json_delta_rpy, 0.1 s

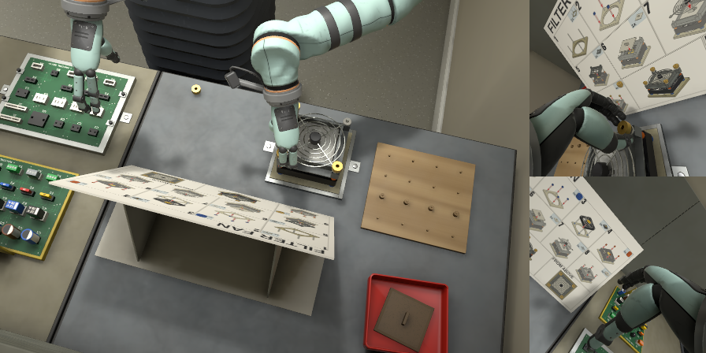R 462 15 244, 0 0 -100, 100 0 0, 81, tips 13 -10 103, 18 89 104, 3 90 105. L 441 312 98, 0 -1 -100, -86 -51 0, 22, tips 12 -22 104, 20 -57 105, 5 -57 105. Base. Camera 841 386 933, -38 -10 -92, -25 97 0

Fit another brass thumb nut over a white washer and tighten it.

{"right": {"position": {"x": 0.3, "y": -0.1, "z": -0.1}}, "left": {"position": {"x": -0.4, "y": 0.4, "z": 1.0}, "rotation": {"roll": -0.1, "pitch": 0.4, "yaw": 12.8}, "grip": 0.16}}
